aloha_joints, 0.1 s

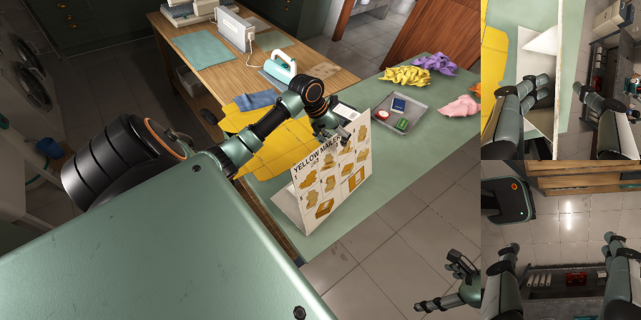R joints 23 -4 90 1 -111 6, 532 -192 1008, 2 9 -100, 100 -7 1, 126, tips 0 -75 146, 12 74 147, -12 74 147. L joints 23 20 95 44 -88 107, 618 251 1102, 45 -41 -80, 5 -88 48, 36, tips 0 27 146, 12 -26 146, -12 -26 146. Torso joints 885. Base. Head 54 54. Camera 98 59 1636, 34 47 -81, 81 -58 0
[0.404, 0.347, 1.654, 0.768, -1.529, 1.863, 0.28, 0.000, 0.027, 0.146, 0.012, -0.026, 0.146, -0.012, -0.026, 0.146, 0.394, -0.074, 1.568, 0.018, -1.937, 0.101, 1.00, 0.000, -0.075, 0.146, 0.012, 0.074, 0.147, -0.012, 0.074, 0.147, 0.885, 0.000, 0.000, 0.000, 0.951, 0.949]

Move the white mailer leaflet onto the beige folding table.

[0.403, 0.335, 1.644, 0.754, -1.519, 1.855, 0.29, 0.000, 0.027, 0.145, 0.012, -0.026, 0.146, -0.012, -0.026, 0.146, 0.394, -0.074, 1.568, 0.019, -1.938, 0.101, 1.00, 0.000, -0.075, 0.146, 0.012, 0.074, 0.147, -0.012, 0.074, 0.147, 0.885, 0.000, 0.000, 0.000, 0.951, 0.949]
